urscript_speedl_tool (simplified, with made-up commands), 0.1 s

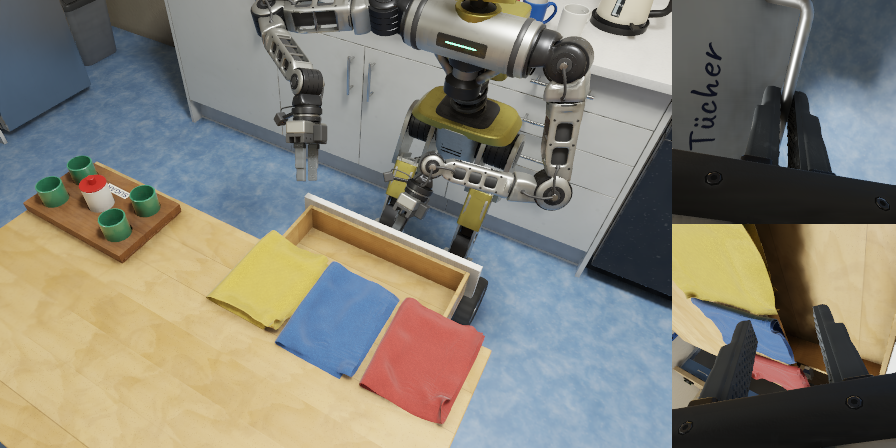R -59 782 898, 0 77 -64, 44 57 69, 44. L 157 986 898, -42 80 -42, 42 58 70, 8. Base. Camera 1691, 1 72 69, 100 -1 0

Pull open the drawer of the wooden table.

right: speedl(in_tool([0.000, 0.000, 0.000, 0.00, 0.00, 0.00]), a=5)
right: rq_move(154)
left: speedl(in_tool([0.002, 0.021, -0.015, -0.08, 0.00, -0.01]), a=5)
left: rq_move(255)
set_base([0.000, 0.000, 0.00])
